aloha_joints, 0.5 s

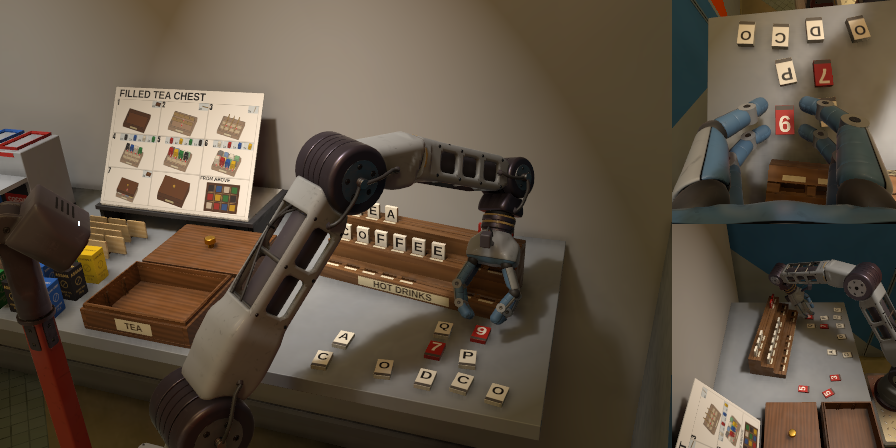R joints 35 35 78 -18 99 -119, 687 -360 827, -59 4 -81, 7 100 0, 34, tips 18 -25 147, 18 25 147, -18 25 147, -18 -25 146. Torso joints 135. Base. Camera -333 -499 1510, 83 34 -44, 35 -94 -6
[0.618, 0.613, 1.355, -0.314, 1.721, -2.074, 0.27, 0.018, -0.025, 0.147, 0.018, 0.025, 0.147, -0.018, 0.025, 0.147, -0.018, -0.025, 0.146, 0.135, 0.000, 0.000, 0.000]

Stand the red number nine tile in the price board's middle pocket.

[0.615, 0.625, 1.389, -0.316, 1.676, -2.067, 0.27, 0.018, -0.025, 0.147, 0.018, 0.025, 0.147, -0.018, 0.025, 0.147, -0.018, -0.025, 0.146, 0.135, 0.000, 0.000, 0.000]
